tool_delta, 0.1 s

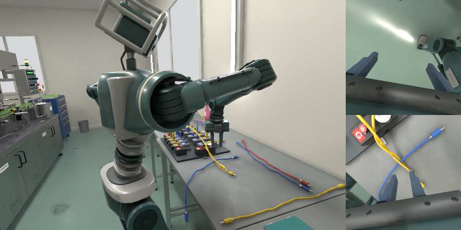R 199 368 883, 0 100 1, 100 0 -4, 28. L -316 541 1085, 1 100 -1, 54 -2 -84, 110. Base. Camera 1332, -1 22 97, 100 6 0

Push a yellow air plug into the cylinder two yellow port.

R503508505498487471500 L500500500 B500500500
